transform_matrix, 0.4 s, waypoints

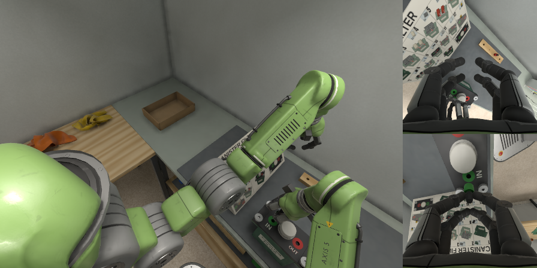R 409 -88 1035, 14 23 -96, -86 52 0, 9, tips 18 -13 146, 18 12 146, -18 6 146, -18 -6 146. L 597 -80 1172, 30 -16 -94, 26 -93 24, 18, tips 19 17 147, 18 -17 147, -18 -17 147, -18 17 146. Base. Camera 103 35 1637, 60 31 -74, 46 -89 0
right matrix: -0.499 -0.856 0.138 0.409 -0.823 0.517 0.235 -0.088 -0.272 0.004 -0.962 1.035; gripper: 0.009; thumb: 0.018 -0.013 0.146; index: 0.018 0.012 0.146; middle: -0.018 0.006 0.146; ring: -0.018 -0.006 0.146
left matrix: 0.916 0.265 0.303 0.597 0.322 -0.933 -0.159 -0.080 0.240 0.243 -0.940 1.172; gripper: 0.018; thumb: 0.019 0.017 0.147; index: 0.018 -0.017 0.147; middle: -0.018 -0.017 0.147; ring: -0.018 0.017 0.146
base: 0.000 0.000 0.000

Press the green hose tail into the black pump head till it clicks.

right matrix: -0.501 -0.856 0.128 0.410 -0.822 0.517 0.241 -0.089 -0.273 0.015 -0.962 1.000; gripper: 0.000; thumb: 0.018 -0.006 0.143; index: 0.018 0.000 0.141; middle: -0.018 -0.004 0.141; ring: -0.018 0.004 0.141
left matrix: 0.916 0.265 0.302 0.597 0.322 -0.933 -0.158 -0.080 0.240 0.242 -0.940 1.172; ring: -0.018 0.016 0.146
